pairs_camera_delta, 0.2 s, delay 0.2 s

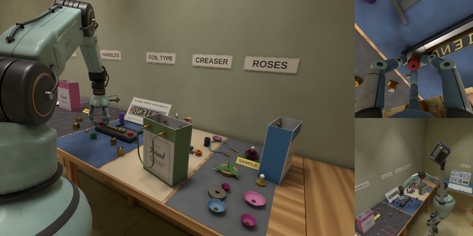R -404 21 1000, -5 95 31, -1 31 -95, 34, tips 0 -25 147, 22 12 146, -21 13 147. Base. Camera 396, 5 -95 -31

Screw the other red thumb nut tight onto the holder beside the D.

position x=+0 y=+0 z=+0 rotation rx=-0.1 ry=+2.1 rz=+0.7 grip=-13 thumb thumb_x=+0 thumb_y=+6 thumb_z=+0 index index_x=-9 index_y=-5 index_z=+0 middle middle_x=+4 middle_y=-3 middle_z=+0 | base forward=+0 left=+0 turn_left=+0.0
